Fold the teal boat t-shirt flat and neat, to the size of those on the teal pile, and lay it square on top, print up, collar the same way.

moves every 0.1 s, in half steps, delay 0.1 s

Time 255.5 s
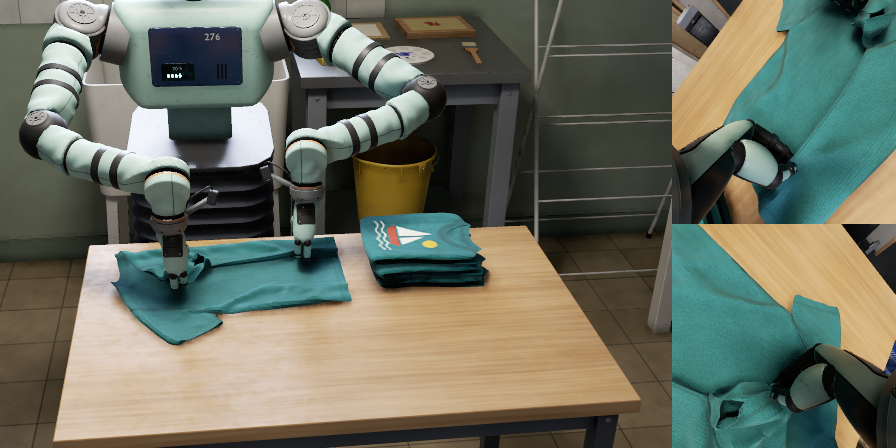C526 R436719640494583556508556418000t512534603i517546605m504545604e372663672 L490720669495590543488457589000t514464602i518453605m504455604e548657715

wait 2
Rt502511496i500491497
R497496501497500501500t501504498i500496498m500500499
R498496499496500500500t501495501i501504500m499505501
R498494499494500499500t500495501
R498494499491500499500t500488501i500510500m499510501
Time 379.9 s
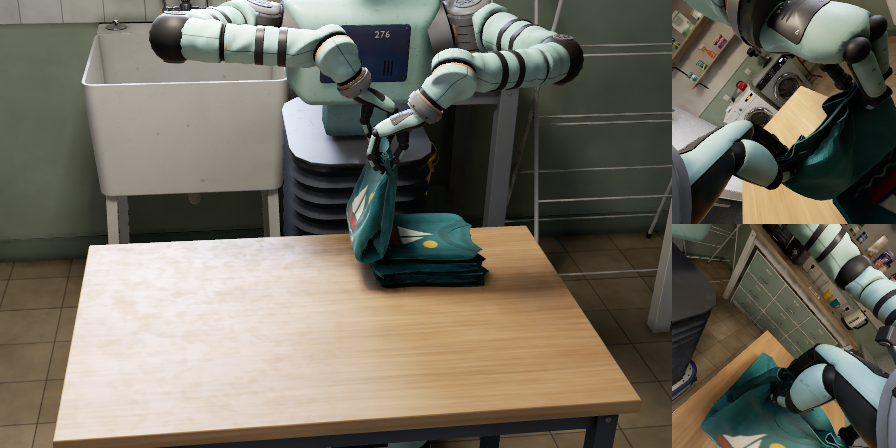C526 R526667682494600499599506513002t512532604i515547605m503547605e432619684 L529667653495600499599506513001t513465603i517452605m503451604e610631701

R525508505499500506500 L525508505499500506500
R525508505 L525510505499500506500
R524512507500500504500 L524512507500500504500
R524514507499500506500 L525512505500500504500
R525512505497500505500 L525512505500500507500
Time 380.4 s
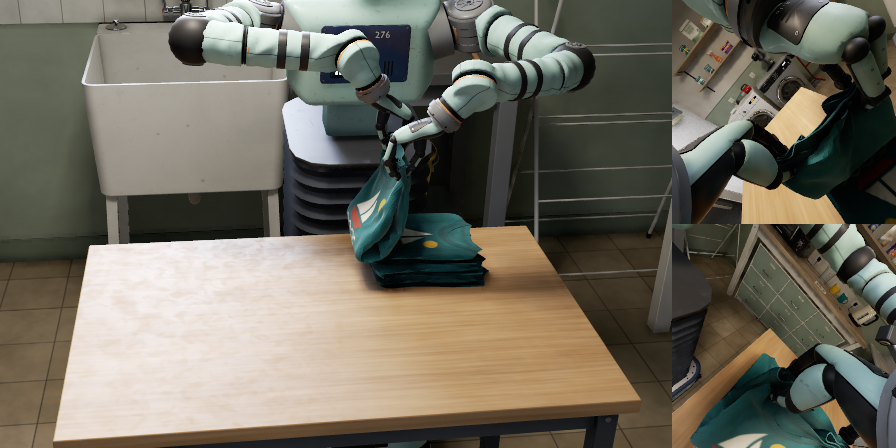C526 R532671683489599499598511513002t512532604i515547605m503547605e441619681 L536671654489599498599511513001t513465603i517452605m503451604e617635705

R526514506499500506500 L526516506500500507500
R526516506499500506500 L526516506499500506500
R525516505499500506500 L525516505499500506500
R525516505499500506500 L525516505499500506500
R525516505499500506500 L524516507499500506500
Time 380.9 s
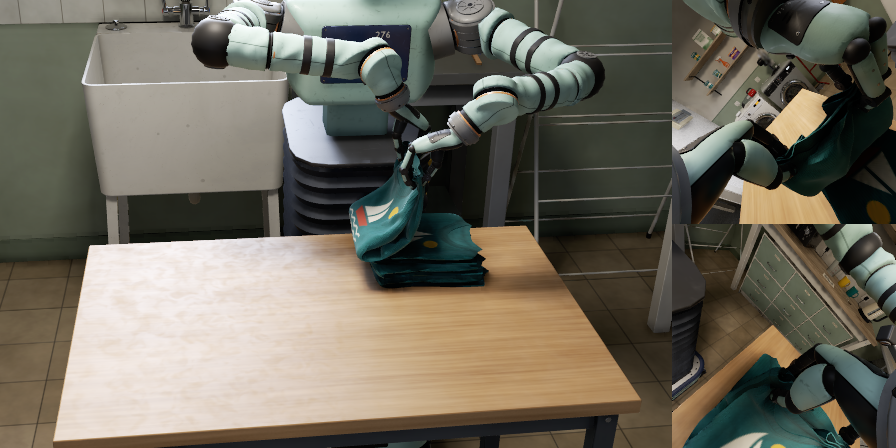C526 R540676684482598498598518513002t512532604i515547605m503547605e451619679 L544676655483598497598518513001t513465603i517452605m503451604e623641709

R522516506497500505500 L524518507500500504500
R522518506497500505500 L523518504500500504500
R522518506499500506500 L520518505499500506500
R520518505499500506500 L520520505500500507500
R520520505499500506500 L520520505500500507500
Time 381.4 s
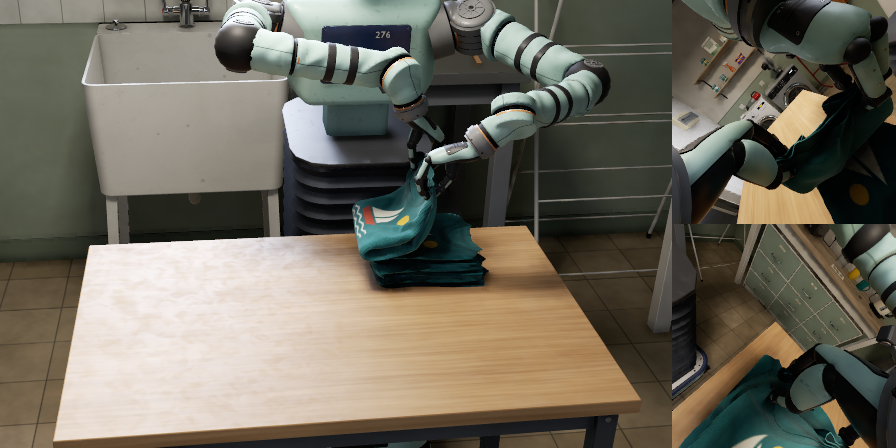C526 R546682685476597497596524513002t512532604i515547605m503547605e462621678 L550682656477597497596523513001t513465603i517452605m503451604e628647714

R520522505499500506500 L520522505499500506500
R520522505500500504500 L520522505499500506500
R519520504500500504500 L520520505499500506500
R518520506497500505500t503520491 L518522506499500506500
R518520506497500505500 L516520505500500504500
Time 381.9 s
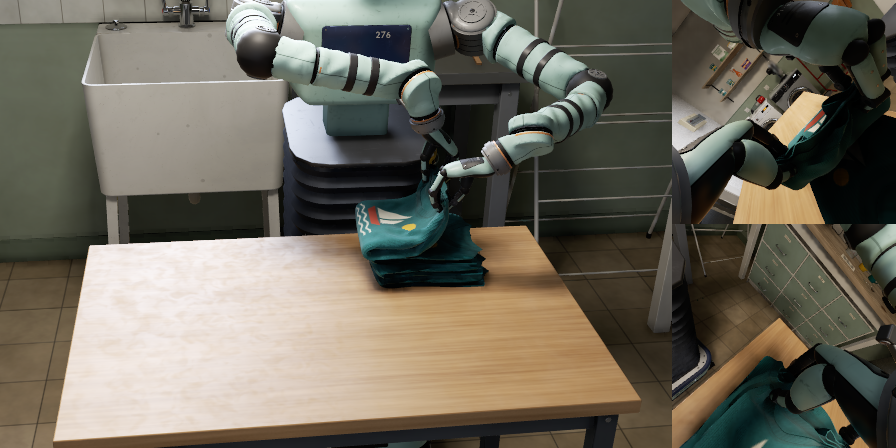C526 R552689685470595497595530513002t512532604i515547605m503547605e471624679 L556689656470595496595530513001t513465603i517452605m503451604e631653719

R516520505498500503500 L516520505500500504500
R514518504498500503500 L514520504500500504500
R512518503500500504500 L514518504498500503500
R512518503 L514516504498500503500
R511516504499500502500 L511516504
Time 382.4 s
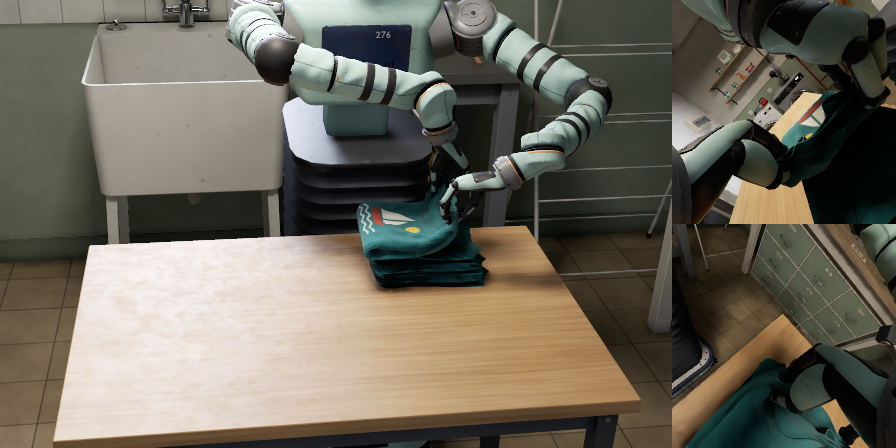C526 R557695686466594496593534513002t512532604i515547605m503547605e479627680 L561695657466594495593534512001t513465603i517452605m503451604e632659723

R511516504498500503500 L510516503501500503500
R511516504 L510516503500500504500
R510516503499500502500 L511516504
R510514503499500502500 L509514505e501504503
R505506503 L503508502500500500500
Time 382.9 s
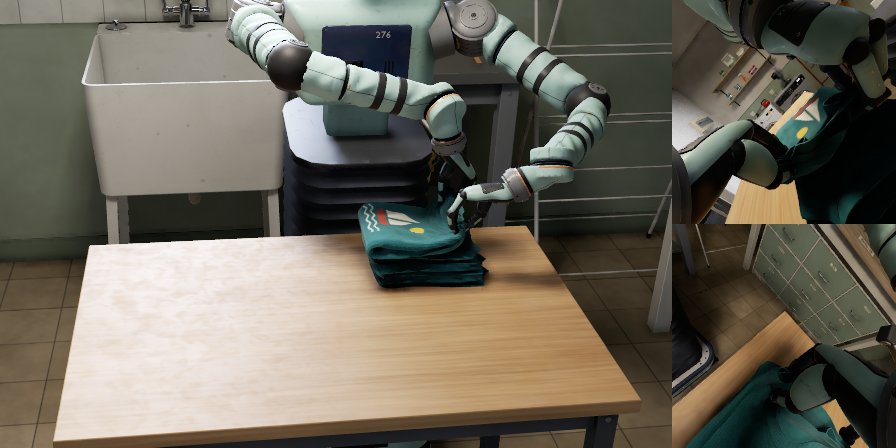C526 R560700686463593495592537513002t512532604i515547605m503547605e484630681 L565700657463593495592537512001t513465603i517452605m503451604e632662726

L499500502
R496496502500500500500
hold
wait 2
L497496501
R496498502 L496496500
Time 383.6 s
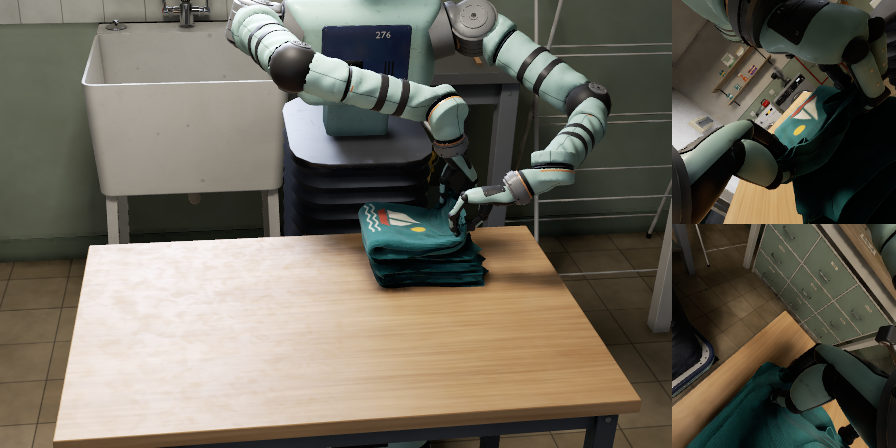C526 R561701687463593495592537512002t512532604i515547605m503547605e486631682 L565701658463593495592537512001t513465603i517452605m503451604e633662726

R495498501
hold
hold
R499496502
R499500502 L498500503
R501504503 L501504503
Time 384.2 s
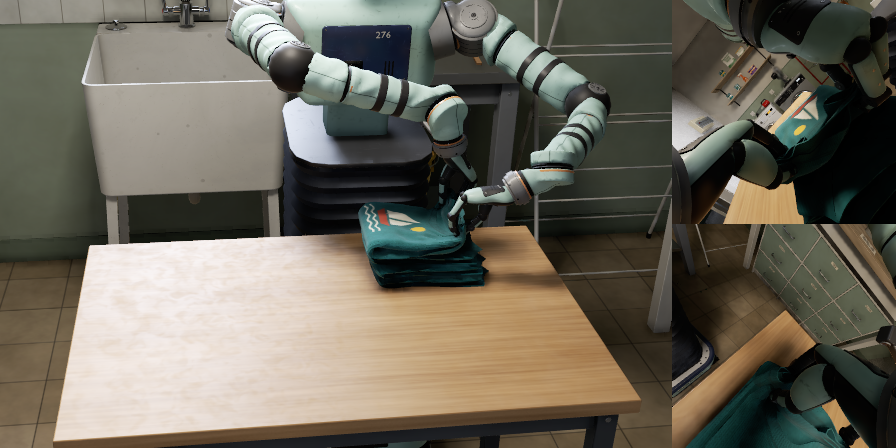C526 R561701686463593495592537512002t512532604i515547605m503547605e485631682 L565701657463593495592537512001t513465603i517452605m503451604e632662726

R501506503 L501506503
R503506502 L502506504
R503506502 L503504502
R503504502 L505502503
R505500503t503518493i501487495m501495498 L505500503t502487495i500511496m501504499
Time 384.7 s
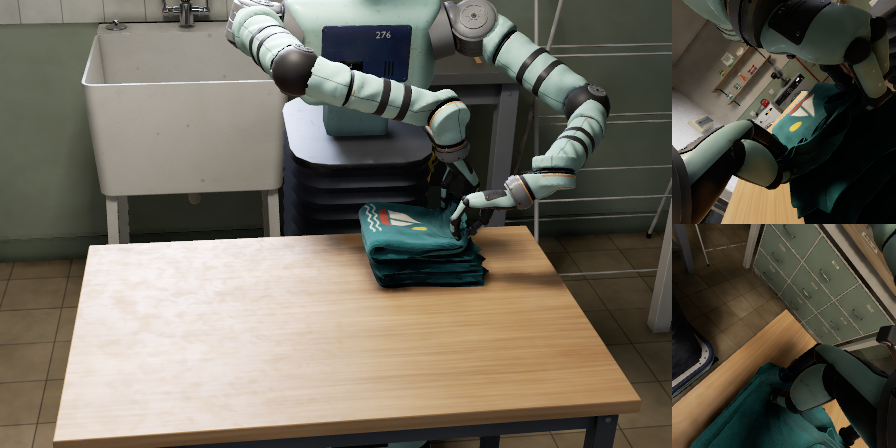C526 R562703687463593495592537512002t512532604i515547605m503547605e487633682 L566703658463593495592537512001t513465603i517452605m503451604e632664726

R507498504t502511496i501493497m500497499 L505498503t502489495i500510496m501503499
R508498502499500497500t501499500i502501500m500503500 L508498502t502490496i500509497
R510496503t500496500i502504500m500504500 L510498503499500497500t501497499i500504499m500501500
R510496503500500496500t500493500i502506500m500506500 L511496504500500496500t500506501i501496500m500497501
R512496503500500496500t500493500i501506499m500506500 L513496505501500494500t500509501i501494500m500496501
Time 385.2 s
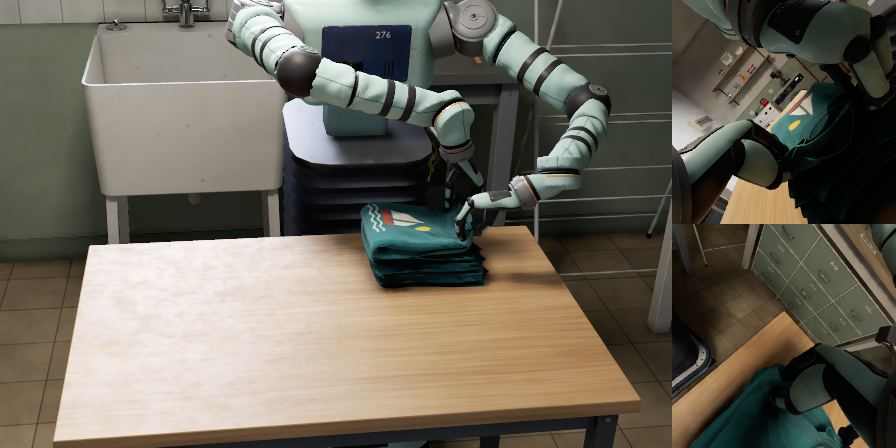C526 R565703687464593495592536512008t513529604i518550605m503550605e489634683 L568704658464593495592536512003t513467603i517452605m504450605e633663727

R512498503500500496500t500493500i500505500m500505500 L511496504501500494500t500510501i501493500m500495501
R511498504501500494500i500504500m500504500 L511496504500500496500t500509501i500493500m500495500
R511496504500500493500t500495500i500505500m500505500 L511496504500500496500m500496500
R510496503500500493500 L511496504500500493500t500505500i500495500m500495500
R510496503501500494500t500495500i500505500m500505500 L511496502500500493500m500496500
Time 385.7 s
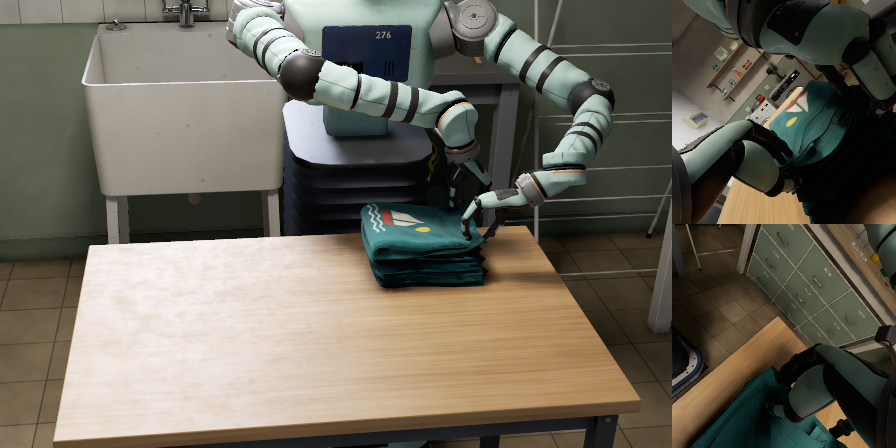C526 R569703688469595496594531513024t513521604i518558605m503558605e490635683 L573704659469595496594532513022t513478605i518443605m504444605e635661728

R509498505501500494500m500504500 L509496501501500494500t500505500i500495500m500495500
R507494504500500493500t500496500i500503500m500504500 L508494502501500494500
R505490503500500493500 L505490503501500494500t500504500i500497500m500497500
R505482503501500494500i500502500m500502500 L505482503501500494500t500503500i500498500m500497500
R504474505501500494500 L506474501500500493500m500498500
